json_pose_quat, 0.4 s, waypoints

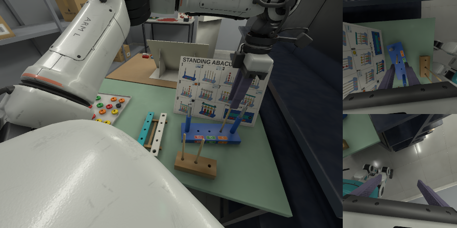R 251 -340 287, 0 0 -100, 0 -100 0, 128. L 524 156 222, 1 0 -100, -82 -57 -1, 35. Base. Head 46 44. Camera 127 59 493, 50 52 -69, 72 -70 0
{"right": {"position": [0.251, -0.340, 0.287], "rotation": [0.000, -1.000, 0.000, 0.000], "gripper": 0.128}, "left": {"position": [0.524, 0.156, 0.222], "rotation": [0.002, -0.887, 0.461, -0.003], "gripper": 0.035}, "base": [0.000, 0.000, 0.000], "head": [0.800, 0.768]}

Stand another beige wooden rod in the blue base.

{"left": {"position": [0.438, 0.151, 0.222], "rotation": [0.001, -0.966, 0.259, -0.002], "gripper": 0.036}}
